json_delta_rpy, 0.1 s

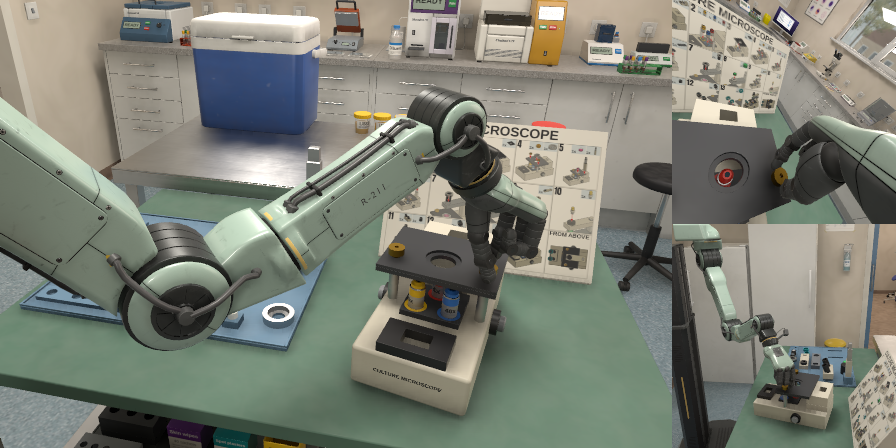R 420 -607 170, 1 -1 -100, 43 -90 2, 0, tips 5 43 148, 34 68 150, 8 54 84, -14 50 75. Camera -233 -367 561, 89 -2 -45, -1 -100 3

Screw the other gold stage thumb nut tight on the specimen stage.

{"arm": {"thumb": {"thumb_x": 1.4, "thumb_y": -0.5, "thumb_z": 0.1}, "index": {"index_x": -1.6, "index_y": 0.4, "index_z": 0.3}}}
